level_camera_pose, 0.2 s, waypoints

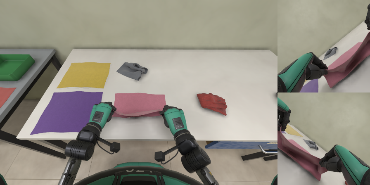R 111 480 249, -14 77 62, -16 -64 75, 0, tips 13 46 124, 22 48 125, 4 52 128, -13 46 122, -28 49 109. L -122 483 266, 12 82 56, -17 57 -80, 0, tips 15 -45 125, 22 -53 126, 5 -50 126, -12 -47 122, -28 -49 109. Base. Head 0 49. Camera 1359, 0 79 61, 100 0 0
R528620312486577562484436575000t500500500i500500500m500500500r500500500l500500500 L469621316512582556483557420000t500500500i500500500m500500500r500500500l500500500 B500500500 E500500

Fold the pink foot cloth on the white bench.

R528620308486577562484436575000t507539478i497479489m501483491 L469622313512582556484557420000t505459477i496527487m500512493
